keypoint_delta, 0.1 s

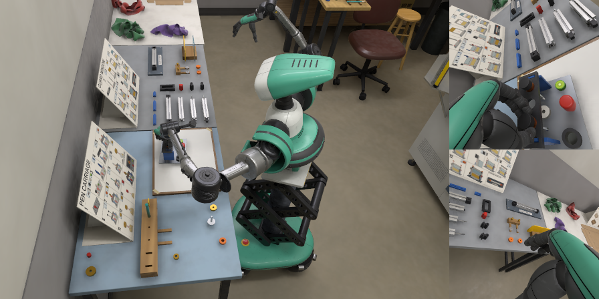R 166 958 1682, 0 100 -1, -92 0 38, 96, tips 15 -12 123, 21 106 124, 4 106 125, -13 107 122, -28 104 102. L -179 1190 1126, 1 100 0, 39 -1 -92, 18, tips 15 -31 124, 23 -63 125, 6 -63 125, -10 -41 57, -21 -41 52. Base. Camera 1286, 5 73 68, 100 -6 0

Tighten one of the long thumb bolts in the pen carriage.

R500500500 L500499500482501513513500490t500487496i499507498m500507497r499499499l500500500 B500500500
